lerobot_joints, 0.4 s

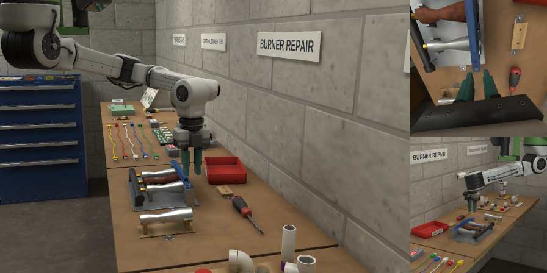R joints -55 78 100 109 -76 -83 27, 728 -19 108, 0 -2 -100, 99 11 0, 23. Torso joints 475. Base. Camera 476 -1125 481, 25 94 -23, 97 -25 1
{"j1.pos": -54.6, "j2.pos": 78.3, "j3.pos": 100.3, "j4.pos": 109.2, "j5.pos": -76.0, "j6.pos": -83.2, "j7.pos": 27.2, "grip.pos": 25, "t1.pos": 475.0, "forward.pos": 0.0, "left.pos": 0.0, "turn_left.pos": 0.0}

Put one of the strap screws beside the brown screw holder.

{"j1.pos": -54.6, "j2.pos": 77.5, "j3.pos": 103.0, "j4.pos": 109.1, "j5.pos": -73.7, "j6.pos": -82.0, "j7.pos": 34.4, "grip.pos": 25, "t1.pos": 475.0, "forward.pos": -0.1, "left.pos": 0.0, "turn_left.pos": 0.0}
